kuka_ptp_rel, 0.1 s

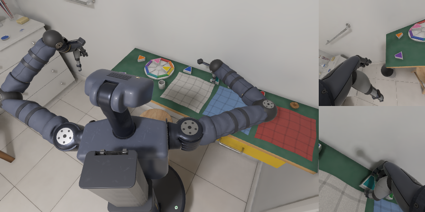R joints 91 76 -91 106 52 -74 71, 551 -465 851, 5 -4 -100, 80 -59 7, 30, tips 15 16 125, 15 77 126, 6 44 74, -10 40 66, -21 39 59. L joints 112 63 -76 110 84 -93 46, 500 286 1063, 0 0 -100, -100 0 0, 96, tips 15 12 123, 21 -106 124, 4 -106 125, -13 -107 122, -28 -104 102. Torso joints 538. Base. Camera -246 -140 1643, 60 3 -80, -1 -100 -5

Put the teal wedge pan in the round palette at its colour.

R: GRIP(26.6)
R: SET_thumb({thumb_x -0.1, thumb_y 2.4, thumb_z -0.1})
R: SET_index({index_x 1.0, index_y 0.7, index_z 0.0})
